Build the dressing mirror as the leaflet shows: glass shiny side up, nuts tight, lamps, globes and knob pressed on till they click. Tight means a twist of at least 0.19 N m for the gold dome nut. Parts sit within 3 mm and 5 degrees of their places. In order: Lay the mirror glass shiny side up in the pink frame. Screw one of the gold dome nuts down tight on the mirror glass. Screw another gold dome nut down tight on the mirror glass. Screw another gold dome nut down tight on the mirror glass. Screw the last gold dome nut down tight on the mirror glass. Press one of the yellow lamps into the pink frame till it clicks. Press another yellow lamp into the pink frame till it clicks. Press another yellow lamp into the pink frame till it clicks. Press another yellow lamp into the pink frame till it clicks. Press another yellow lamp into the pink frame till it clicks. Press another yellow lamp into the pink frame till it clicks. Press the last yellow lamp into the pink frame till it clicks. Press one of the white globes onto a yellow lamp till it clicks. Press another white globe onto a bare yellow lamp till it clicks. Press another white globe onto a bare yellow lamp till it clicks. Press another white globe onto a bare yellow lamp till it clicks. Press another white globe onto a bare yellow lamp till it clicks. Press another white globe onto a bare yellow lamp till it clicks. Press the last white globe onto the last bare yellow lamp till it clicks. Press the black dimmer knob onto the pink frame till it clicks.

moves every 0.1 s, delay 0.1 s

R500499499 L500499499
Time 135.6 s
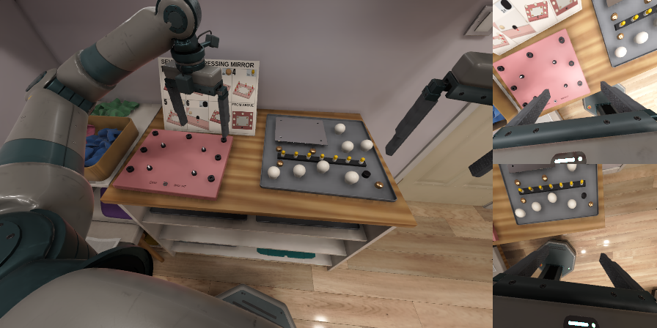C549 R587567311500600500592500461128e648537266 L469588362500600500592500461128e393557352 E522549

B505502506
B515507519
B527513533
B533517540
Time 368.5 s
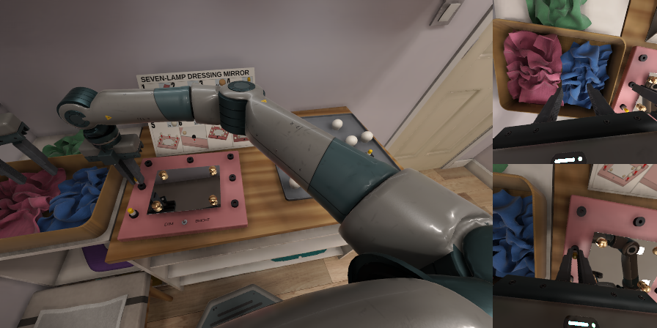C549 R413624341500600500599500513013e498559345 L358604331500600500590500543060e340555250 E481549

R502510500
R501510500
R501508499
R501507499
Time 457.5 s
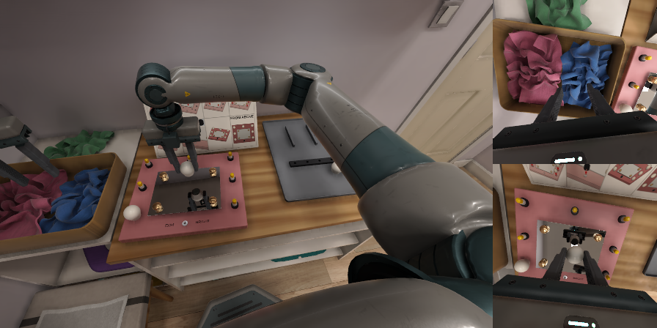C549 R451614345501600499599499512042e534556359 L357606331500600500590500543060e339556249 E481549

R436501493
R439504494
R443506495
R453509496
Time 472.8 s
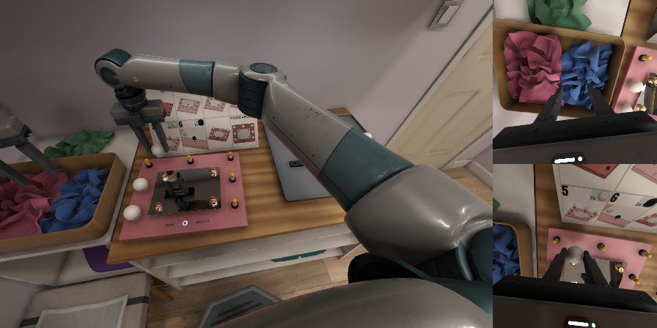C549 R423615366501600499599499512043e509552351 L357606331500600500590500543060e340556249 E481549

R463511500
R477512501
R489510501
R497506501
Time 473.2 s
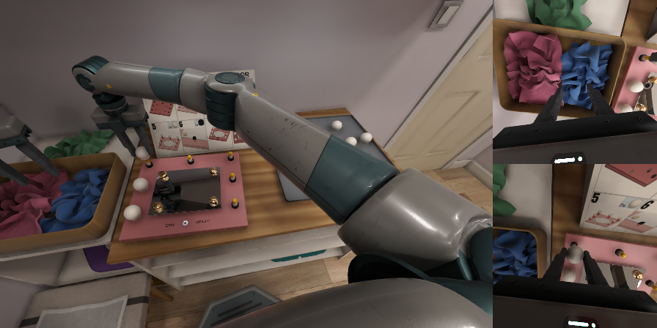C549 R410619366501600500599499512043e492553341 L358606331500600500590500543060e340556249 E481549

hold
hold
hold
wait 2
R503499499
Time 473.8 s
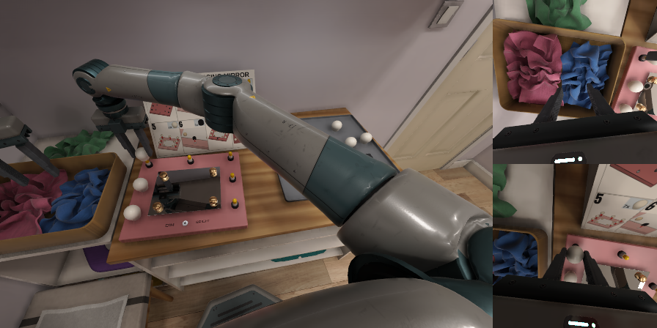C549 R409620367500600500599500512043e491554340 L358606331500600500590500543060e340556249 E481549

hold
R503498499
hold
hold
hold
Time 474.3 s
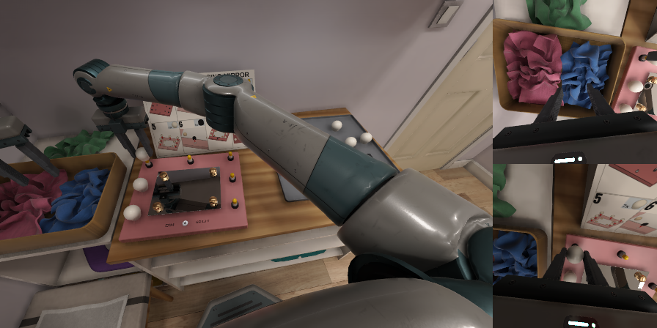C549 R410620367500600500599500512043e491554341 L358606331500600500590500543060e340556249 E481549

R502499499
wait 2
R502506499
R502512499
R502518499
R502518499
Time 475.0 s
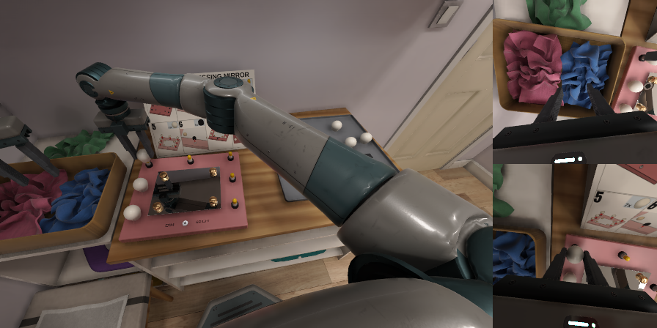C549 R410623367500600500599500512043e491555341 L358606331500600500590500543060e340556249 E481549

R502516499
R502512499
R502509499
R502508499
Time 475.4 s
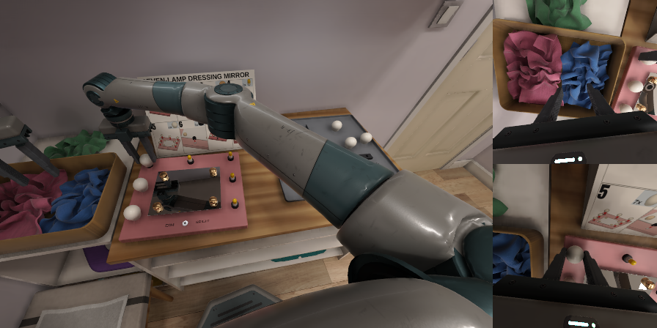C549 R410628367500600500599500512043e492558340 L358606331500600500590500543060e340556249 E481549

R501507499
R501506499
hold
R502504499
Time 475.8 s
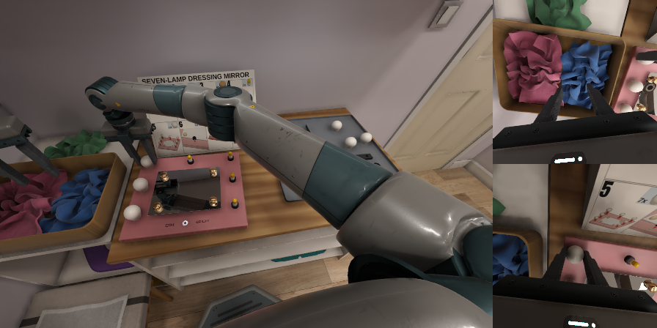C549 R410630367500600500599500512043e491560340 L358606331500600500590500543060e340556250 E481549

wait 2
R502502499
R502500499
R502499499
R502498499
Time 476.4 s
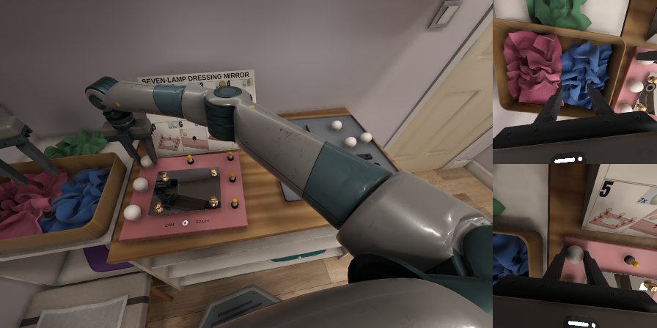C549 R410630367500600500599500512043e491560340 L357606331500600500590500543060e340556250 E481549

hold
hold
R502497499500500500515
hold
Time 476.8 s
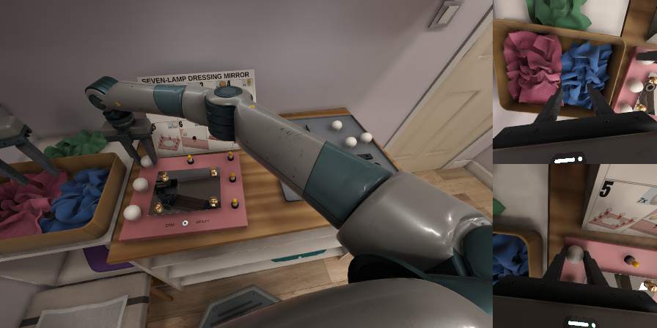C549 R410630367500600500599500512043e492560340 L358606331500600500590500543060e340556249 E481549

hold
hold
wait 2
R502491499
R504482499
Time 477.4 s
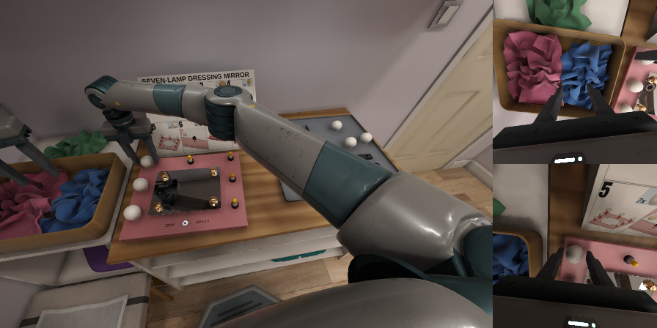C549 R410630367500600500599500512058e491559340 L358606331500600500590500543060e340556249 E481549

R513471499
R525466498
R543474498
R557486497
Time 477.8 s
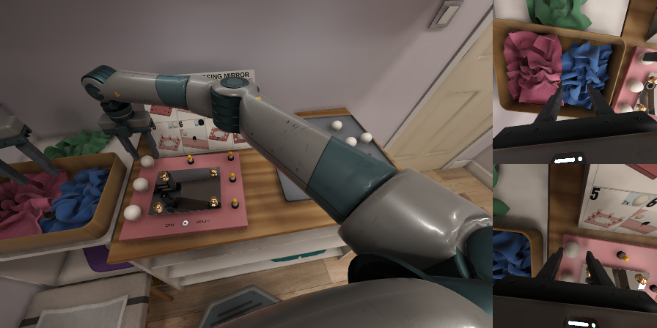C549 R413622367500600501599500512058e496555344 L358606331500600500590500543060e340556249 E481549

R567495497
R569498496
R570499496
R570499496
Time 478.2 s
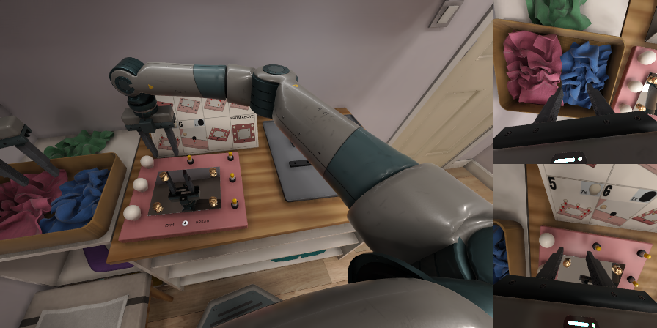C549 R434619366499600501599500512058e519555355 L357606331500600500590500543060e340556249 E481549

R570500496
R570500496e564509509
R570500496e564508506
R570500497
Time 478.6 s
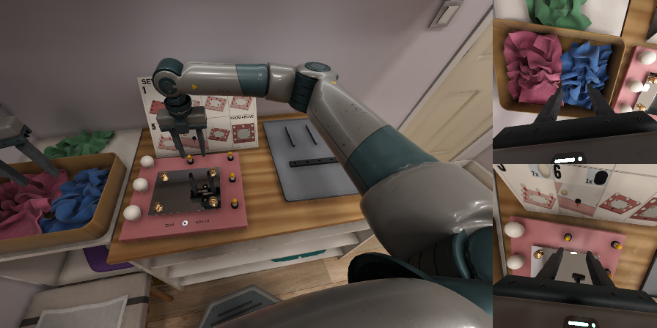C549 R457619364499600501599501512058e543556361 L357606330500600500590500543060e339556249 E481549

R570500497
R569499497
R570499496
R570500496
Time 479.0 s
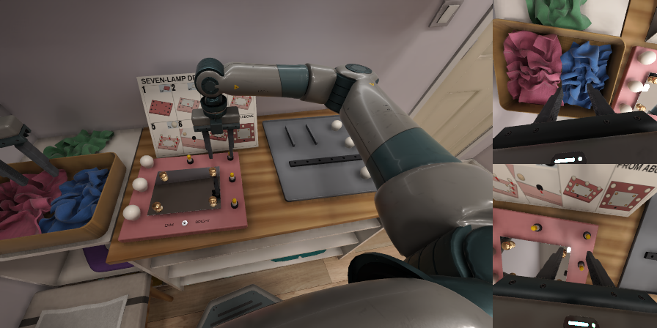C549 R481618363499600501599501512058e567557361 L357605330500600500590500543060e339556249 E481549

R570500496
R569500496
R569500497
R569500497
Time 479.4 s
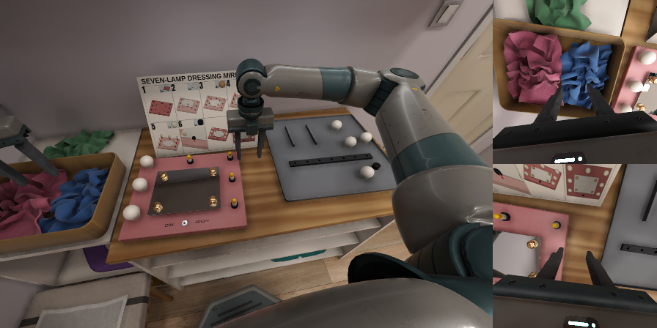C549 R505618362499600501599501512058e590557355 L357605331500600500590500543060e339556249 E481549

R569500497e562494469
R569499496
R568499496
R568499496
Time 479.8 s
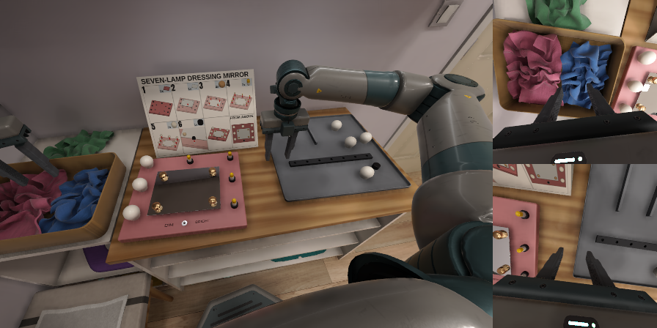C549 R529618361499600501599501512058e613556344 L357605331500600500590500543060e339556249 E481549

R568499497
R569499497
R569500496
R568500496
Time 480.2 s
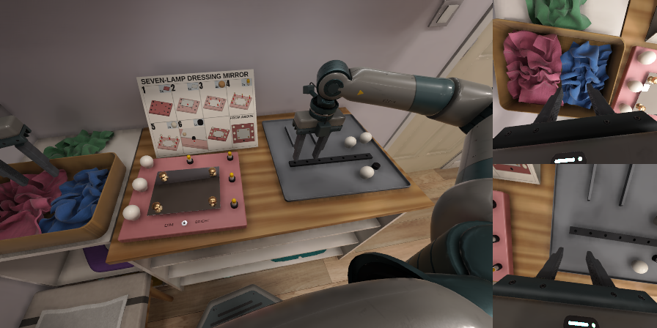C549 R553618360499600500599501512058e632555328 L357605331500600500590500543060e339556249 E481549

R568499497
R568499497
R568501497
R567503496
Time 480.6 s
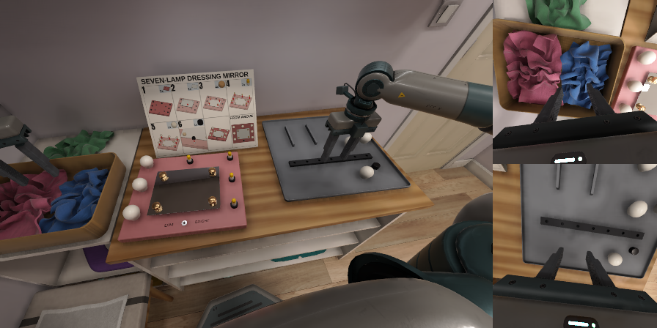C549 R577618359499600500599501512058e646553309 L357605331500600500590500543060e339556250 E481549

R564506497
R560509497
R550513497
R538516497
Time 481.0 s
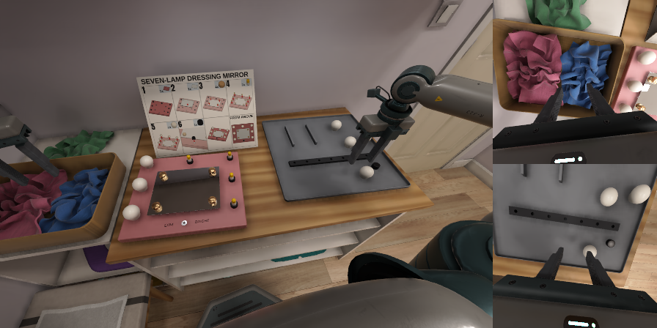C549 R600621359499600500599501512058e654550293 L357605331500600500590500543060e339556250 E481549

R523516498
R512513499
hold
R501503499
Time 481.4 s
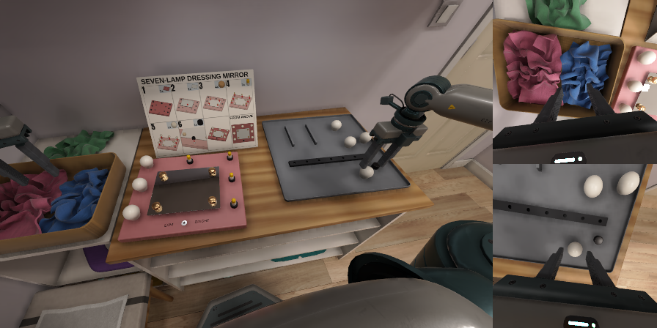C549 R610626358500600500599500512058e656549287 L357605331500600500590500543060e339556250 E481549

hold
hold
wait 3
R498499499
R497499499
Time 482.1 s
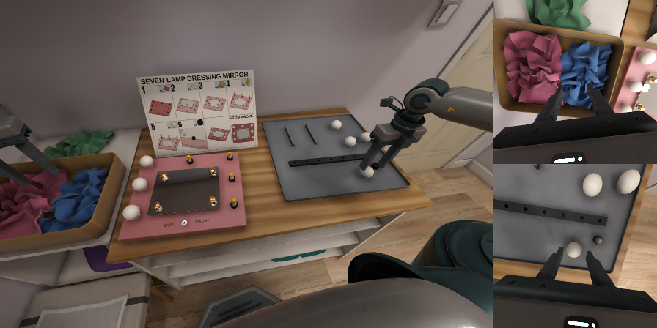C549 R610627358500600500599500512058e656549287 L357605331500600500590500543060e339556250 E481549

hold
hold
hold
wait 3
R500504499
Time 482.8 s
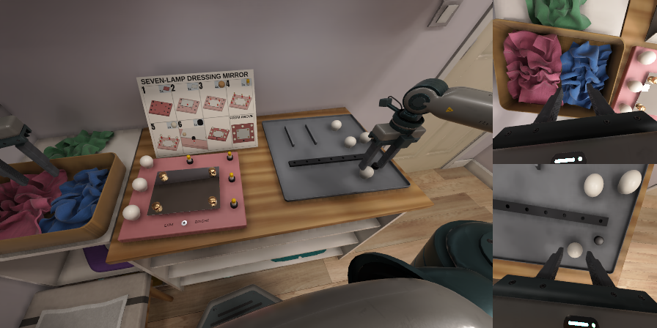C549 R610627358500600500599500512058e656549287 L357605331500600500590500543060e339556250 E481549

R500510499
R500517499
R500520499
R500517499
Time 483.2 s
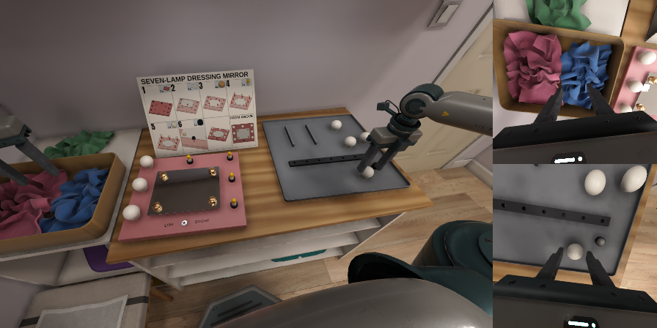C549 R610632358500600500599500512058e656549288 L357605331500600500590500543060e339556250 E481549

R500512499
R500506499
hold
hold
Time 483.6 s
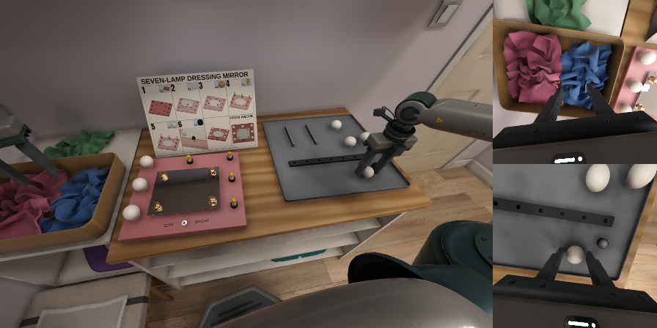C549 R610636358500600500599500512058e656550289 L357605331500600500590500543060e339556250 E481549

R500499499500500500460
R500499499500500500460
R500499499500500500460
R500499499500500500490
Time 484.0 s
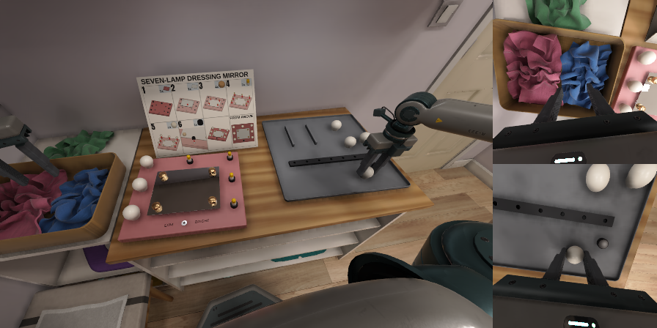C549 R610636358500600500599500512042e656550289 L357605331500600500590500543060e339556250 E481549

R500499499500500500490
R500499499500500500490
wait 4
R500491499
R500481499
R499465499
R496453499
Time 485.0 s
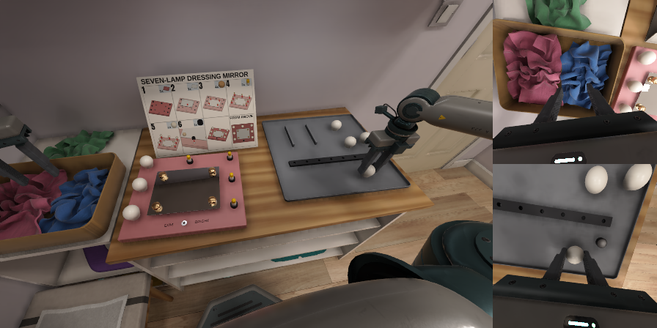C549 R610632358500600500599500512042e656549288 L357605331500600500590500543060e339556250 E481549

R484449500
R469453501
R453468502
R442483503
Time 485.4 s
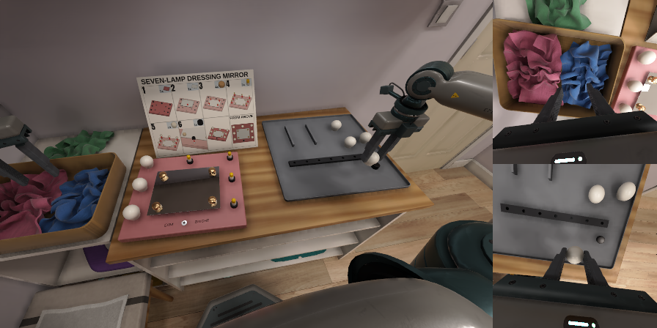C549 R603616359500600500599500512042e655549290 L357605331500600500590500543060e339556250 E481549

R436494504e478506549 Le499500501
R434498504
R434498504
R434499503
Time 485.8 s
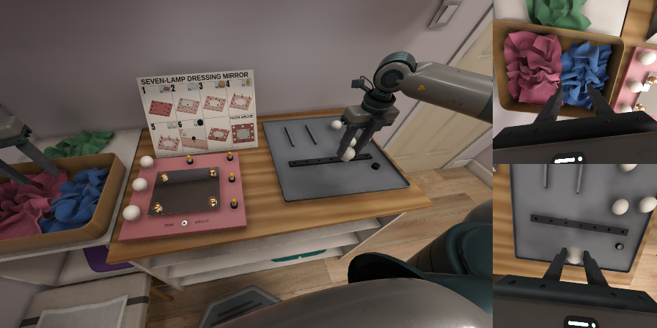C549 R581614360500600500599500512042e649551305 L357606331500600500590500543060e339556250 E481549

R434500503
R434500503
R435499504
R434499504e452503548
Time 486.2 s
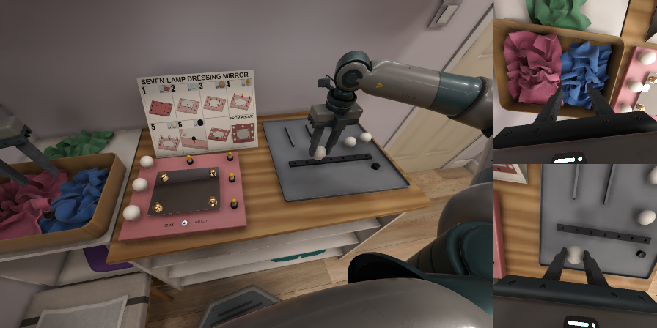C549 R558614362500600500599500512042e636554324 L357606331500600500590500543060e339556249 E481549

R434499504e448501546
R434499503
R434499503
R435499503
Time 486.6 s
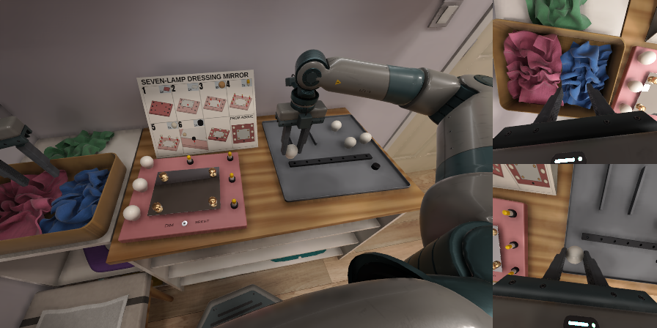C549 R535614364501600499599500512042e619555340 L357606331500600500590500543060e339556249 E481549

R435499504
R435499504
R435499504
R435499503e435498522
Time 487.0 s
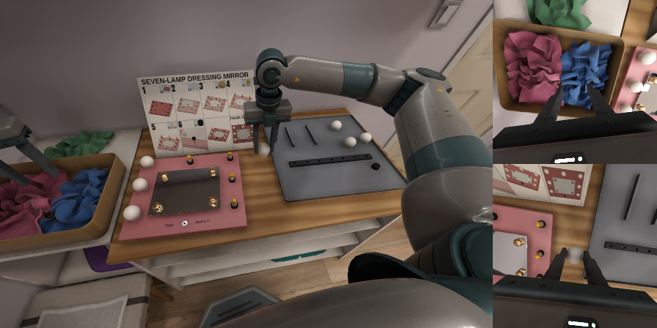C549 R512614366501600499599500512042e598556352 L357606331500600500590500543060e339556249 E481549

R435499503
R435499504
R435499504
R435499504
